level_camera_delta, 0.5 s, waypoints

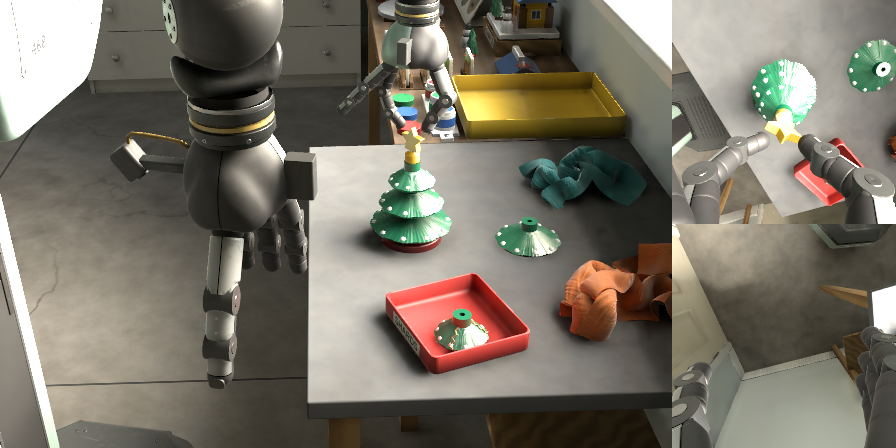R -77 406 574, 0 100 0, 19 0 98, 126, tips 0 -75 145, 23 74 147, 0 74 147, -23 74 147. L 101 524 1191, 0 100 -1, 90 0 -43, 24, tips 0 22 145, 23 -101 130, 0 -20 146, -23 -102 130. Camera 1461, -1 50 86, 100 2 0

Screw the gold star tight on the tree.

R500500500 L500500500500366501501t500501500i500499499m500500500r500498499
